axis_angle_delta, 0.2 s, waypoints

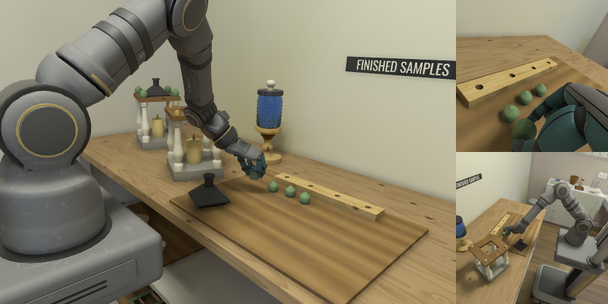R 555 92 884, 40 15 -91, 34 -94 0, 12, tips 13 22 104, 13 57 105, 5 37 55. Base. Camera -38 -480 1199, 63 72 -30, 76 -65 2

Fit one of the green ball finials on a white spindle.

position: 0.0 0.0 0.1; rotation: -0.96 0.24 -0.14 0.4; gripper: 0.0; thumb: 0.1 1.0 -0.2; index: 0.1 -0.9 -0.3; middle: 0.0 0.0 -0.1
base: 0.0 0.0 0.0
